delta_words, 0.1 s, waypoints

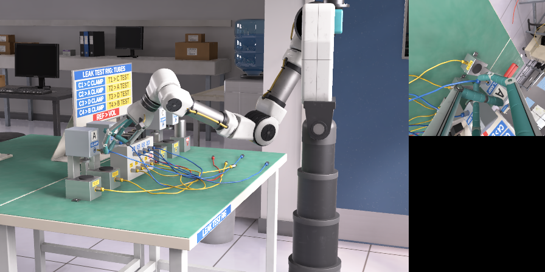R -297 401 1894, -63 74 23, -70 -67 26, 38, tips 0 53 154, 10 3 199, -11 5 199. Base. Camera 562, 0 18 98, 100 0 0

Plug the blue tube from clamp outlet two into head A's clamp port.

R left 3 down 1 away 4 ccw 1 close 14t500500500i494500498m506498498 B500500500
